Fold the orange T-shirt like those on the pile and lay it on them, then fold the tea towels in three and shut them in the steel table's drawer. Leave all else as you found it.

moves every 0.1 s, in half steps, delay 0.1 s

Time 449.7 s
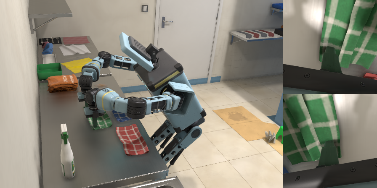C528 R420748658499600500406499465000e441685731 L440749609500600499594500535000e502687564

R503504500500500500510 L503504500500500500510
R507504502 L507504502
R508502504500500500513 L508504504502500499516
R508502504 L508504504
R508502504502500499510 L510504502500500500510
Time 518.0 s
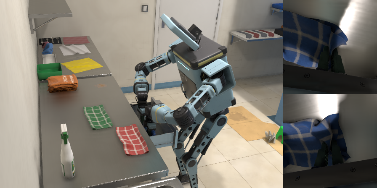C528 R513792689504599488470513595010e512719770 L525794653496599513530513406008e568713587

L500508500
L500508500
R501502502501500502510 L500508500
R500504503501500502506 L500508500
R498502504503500500503 L500506500
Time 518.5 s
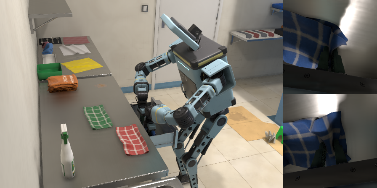C528 R513792690503599489470512595020e512719770 L525795653496599513530513406008e568713587

R496498508 L500504500
R496498508503500500506
R497498505
R497500505504500502506 L500502500
R498502507
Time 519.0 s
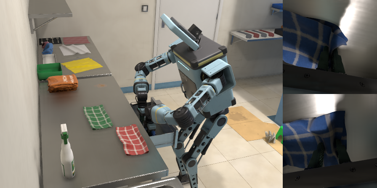C528 R512792692503600491470509595035e512719770 L525795653496599513530513406008e568713587

R498504507503500500507
R498504507503500500500 L500504500
R498502507501500502506
R497502505501500502500
R496504508503500500506
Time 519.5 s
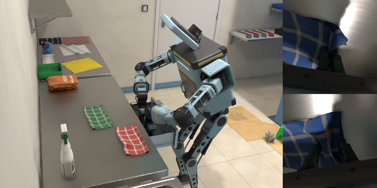C528 R512793694502600493470507595048e512719771 L525795653496599513530513406008e568713587

R498504507504500502500
R498504507504500502506 L502502499
R497504505
R497504505503500500500 L500504500
hold
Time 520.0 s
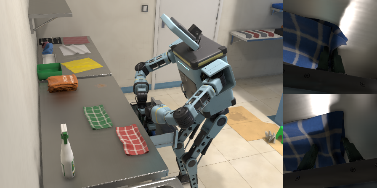C528 R511794695501600496470504595060e512719771 L525795653496599513530513406008e568713587

R498504501
hold
L500504497499500498508
L502504496
L502504493496500498509
